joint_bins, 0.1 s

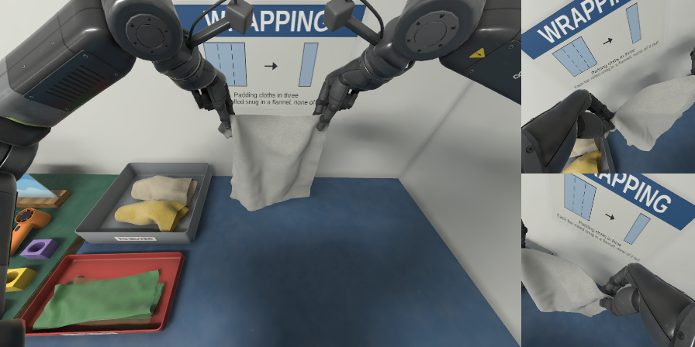R joints 115 47 -80 110 -94 83 -111, 463 -132 1197, 0 24 -97, 100 1 0, 0, tips 15 36 125, 24 48 125, 7 49 127, -10 43 56, -22 42 51. L joints 104 34 -66 108 76 -96 75, 462 73 1197, 0 -21 -98, -100 0 0, 0, tips 15 -44 125, 25 -48 125, 6 -49 125, -10 -43 56, -22 -42 51. Torso joints 301. Base. Head 0 42. Camera 93 0 1396, 72 0 -70, 0 -100 0

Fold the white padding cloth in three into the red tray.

127 129 128 132 127 128 131 0 128 128 128 128 128 128 128 128 128 128 128 128 128 128 128 127 131 128 133 128 128 130 0 128 128 128 128 128 128 128 128 128 128 128 128 128 128 128 128 128 128 128 128 128
